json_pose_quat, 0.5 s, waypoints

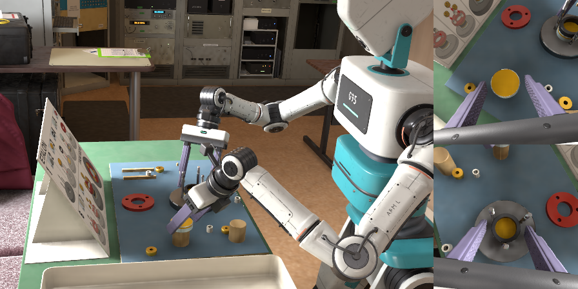R 508 -146 62, 20 44 -88, 91 -42 0, 74. L 558 71 75, 39 -44 -81, -75 -66 0, 74. Base. Camera 690 1236 766, -16 -91 -38, -99 14 7
{"right": {"position": [0.508, -0.146, 0.062], "rotation": [0.133, -0.817, -0.521, -0.209], "gripper": 0.074}, "left": {"position": [0.558, 0.071, 0.075], "rotation": [0.128, 0.866, -0.394, 0.281], "gripper": 0.074}, "base": [0.000, 0.000, 0.000]}

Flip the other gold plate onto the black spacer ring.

{"right": {"position": [0.496, -0.149, 0.115], "rotation": [0.185, -0.798, -0.513, -0.255]}, "left": {"gripper": 0.045}}
